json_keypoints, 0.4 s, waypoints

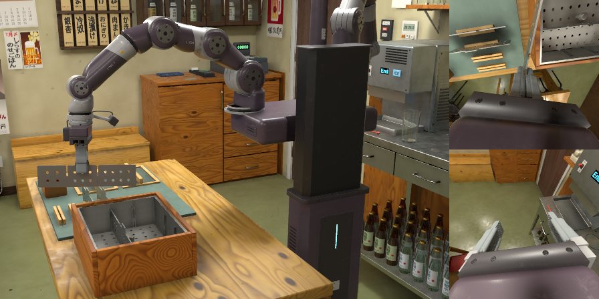R 371 -445 1181, 84 -22 -50, -11 -96 24, 94. L 15 715 1022, -8 6 -100, -95 29 9, 6. Base. Camera -1387 914 1464, 88 -40 -28, -41 -91 0
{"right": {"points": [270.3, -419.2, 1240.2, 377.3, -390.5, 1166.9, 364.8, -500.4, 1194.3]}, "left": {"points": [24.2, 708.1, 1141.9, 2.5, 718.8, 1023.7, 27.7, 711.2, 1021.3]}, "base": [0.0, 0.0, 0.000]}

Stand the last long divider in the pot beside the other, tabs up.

{"right": {"points": [270.0, -419.4, 1240.2, 377.0, -390.6, 1166.9, 364.5, -500.6, 1194.3]}, "left": {"points": [-46.0, 680.0, 1145.2, -64.4, 679.3, 1026.1, -44.9, 685.2, 1024.9]}, "base": [0.2, 0.0, 0.000]}
